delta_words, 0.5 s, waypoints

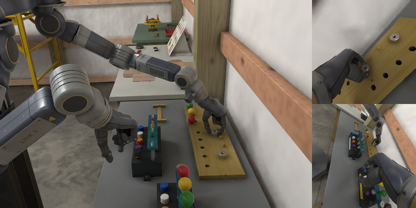R -113 386 554, 0 100 0, 47 0 88, 15, tips 15 25 124, 16 68 126, 6 43 74, -10 40 66, -22 39 60. L 201 563 927, 0 100 0, -96 0 27, 11, tips 15 -29 124, 16 -67 125, 6 -43 68, -10 -40 61, -21 -39 55. Base. Camera 598, -2 43 90, 100 4 0

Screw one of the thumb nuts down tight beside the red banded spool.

R right 0 tipaway 0 open 1t500500500i500499500m500500499r500500500l500500500 L left 14 up 34 near 1 close 11t502485495i502516495m500500496r500499496l500500497 B500500500
